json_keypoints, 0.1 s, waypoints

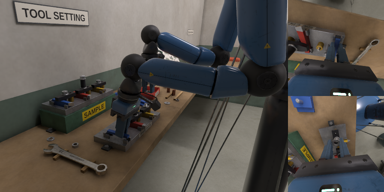R 370 10 134, 0 0 -100, -100 0 0, 25. L 350 257 56, 20 0 -98, 0 100 0, 13. Base. Camera 46 718 375, 41 -85 -33, -90 -44 3
{"right": {"points": [369.4, 10.5, 253.6, 392.1, 10.5, 133.7, 347.5, 10.5, 133.6]}, "left": {"points": [325.0, 256.4, 173.7, 349.5, 273.0, 56.3, 349.6, 240.1, 56.3]}, "base": [0.0, 0.0, 0.000]}

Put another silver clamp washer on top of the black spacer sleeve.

{"right": {"points": [370.7, 9.9, 252.8, 389.8, 10.0, 132.8, 351.3, 10.1, 132.9]}, "left": {"points": [324.5, 254.8, 169.7, 349.1, 269.0, 52.2, 349.2, 240.9, 52.2]}, "base": [0.0, -1.0, 0.000]}
